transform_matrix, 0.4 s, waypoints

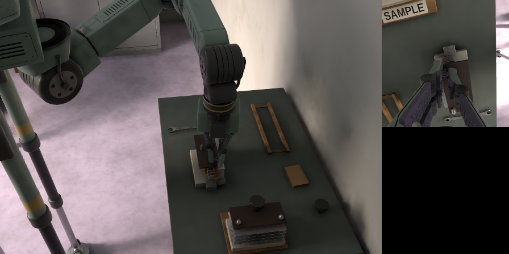R 527 -266 873, 0 0 -100, -90 44 0, 7. Base. Camera 260 -808 1528, 26 68 -69, 93 -36 -1
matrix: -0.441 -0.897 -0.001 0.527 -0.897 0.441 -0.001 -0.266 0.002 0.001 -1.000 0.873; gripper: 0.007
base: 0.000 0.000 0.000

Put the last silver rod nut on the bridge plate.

matrix: -0.533 -0.846 -0.002 0.527 -0.846 0.533 -0.001 -0.266 0.002 0.001 -1.000 0.869
